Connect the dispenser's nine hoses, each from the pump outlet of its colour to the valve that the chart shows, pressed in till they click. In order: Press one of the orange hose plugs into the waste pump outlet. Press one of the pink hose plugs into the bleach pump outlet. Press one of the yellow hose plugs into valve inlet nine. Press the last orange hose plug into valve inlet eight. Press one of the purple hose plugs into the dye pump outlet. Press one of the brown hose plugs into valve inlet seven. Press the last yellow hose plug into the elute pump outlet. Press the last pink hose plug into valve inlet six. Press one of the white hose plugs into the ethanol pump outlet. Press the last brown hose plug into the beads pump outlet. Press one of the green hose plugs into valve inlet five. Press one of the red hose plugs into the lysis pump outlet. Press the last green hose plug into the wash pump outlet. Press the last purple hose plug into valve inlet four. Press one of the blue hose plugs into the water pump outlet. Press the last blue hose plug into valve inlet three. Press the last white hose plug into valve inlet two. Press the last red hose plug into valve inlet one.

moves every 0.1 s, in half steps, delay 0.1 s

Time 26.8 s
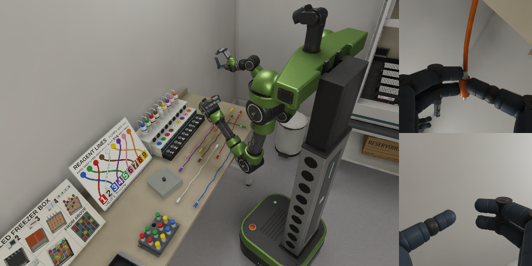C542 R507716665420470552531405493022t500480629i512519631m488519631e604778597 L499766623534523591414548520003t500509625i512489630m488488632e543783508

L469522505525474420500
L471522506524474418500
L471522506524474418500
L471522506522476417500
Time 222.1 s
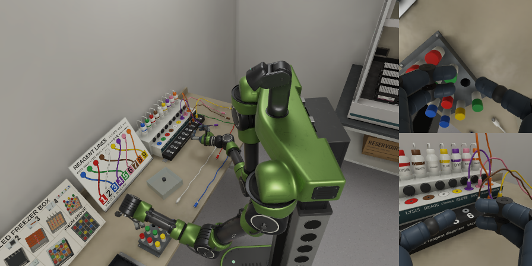C542 R473797592446507584584492554022t500480630i512519631m488519631e540783472 L406805442502600500467501594021t500520629i512481631m488481631e490770396

hold
B500499499
B499494496
B498488491
B497481486
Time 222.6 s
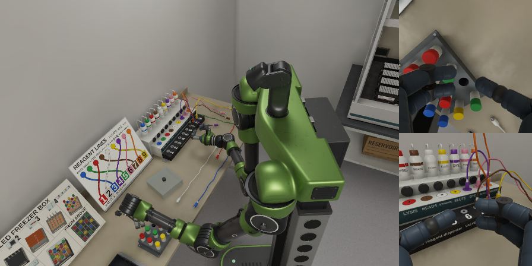C542 R474797593447506584584492554022t500480630i512519631m488519631e540783473 L407805444502600500468501595021t500520629i512481631m488481631e490770397

B496474481
B495468476
B494463472
B494458468
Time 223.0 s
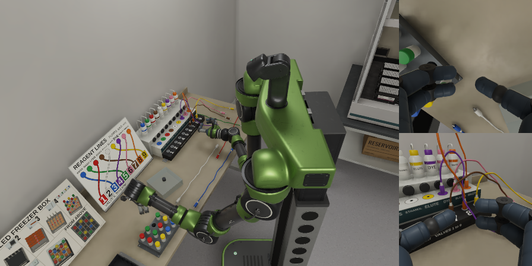C542 R486797610452506588587492548022t500480630i512519631m488519631e544783484 L410805466502600500474501596021t500520629i512481631m488481631e489770411

B493452465
B491448461
B490444458
B490441456
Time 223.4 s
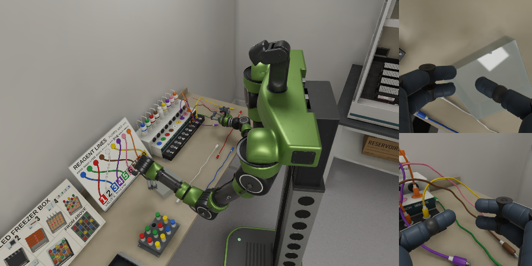C542 R510797638462507592592492538022t500480630i512519631m488519631e553783505 L418805503502600499484501599021t500520629i512481631m488481631e491770438

B489438454
B488436452
B488434450
B488433449
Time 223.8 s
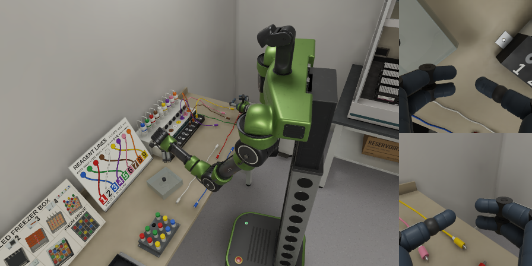C542 R545797670475507597596492525022t500480630i512519631m488519631e568783531 L435805549502600499498501600021t500520629i512481631m488481631e498770474

B488432449
B488433449
B488434450
B488435451
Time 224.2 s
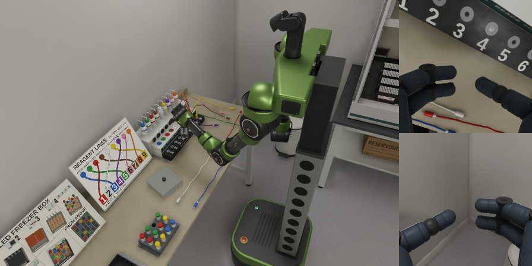C542 R587798698491507599599492510022t500480630i512519631m488519631e589783557 L460805596502600499514501599021t500520629i512481631m488481631e511770511

B489437453
B489440455
B490443458
B491447460
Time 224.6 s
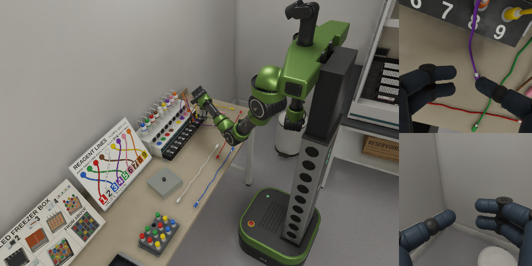C542 R630798718504507600600492496022t500480630i512519631m488519631e612783578 L489805634501600498528501596021t500520629i512481631m488481631e528770544

B492452463
B493456467
R499496495 B494461471
B495467475
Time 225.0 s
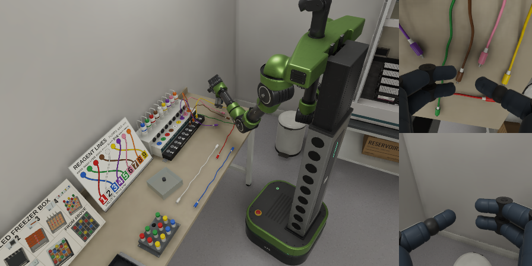C542 R664798729515507599599492485022t500480630i512519631m488519631e632783593 L515805661501600498538501593021t500520629i512481631m488481631e544770568

B496473480
B497479485
B498486489
B499492494
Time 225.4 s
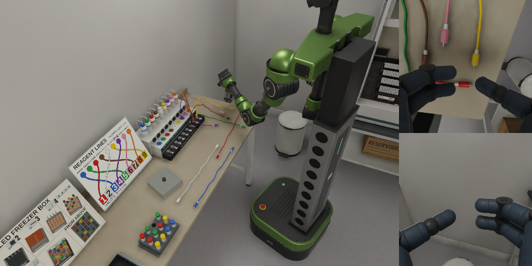C542 R682798733521507598598492480022t500480630i512519631m488519631e644783600 L530805674501600498543501590021t500520629i512481631m488481631e555770581

hold
hold
hold
hold
